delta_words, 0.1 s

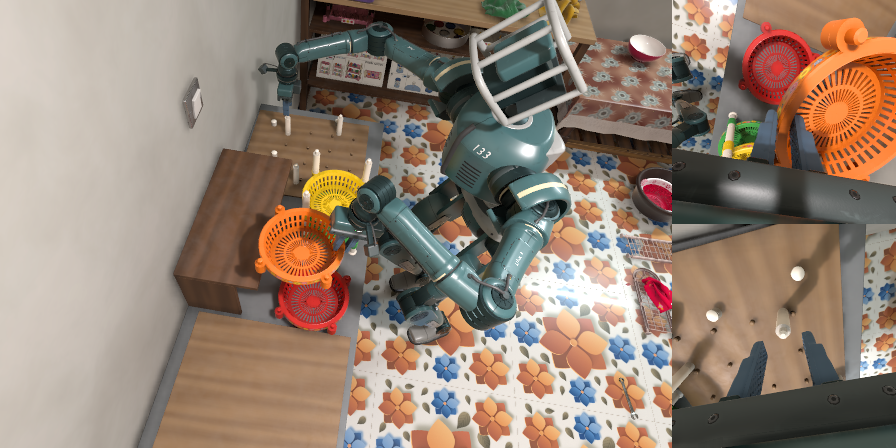R -84 1083 1200, 0 100 1, 12 -1 99, 40. L 85 896 536, -24 97 0, -97 -24 3, 16. Base. Camera 1219, 7 83 55, 100 -8 0

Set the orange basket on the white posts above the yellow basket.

R right 0 L right 12 up 13 away 53 ccw 1 close 16 B500500500
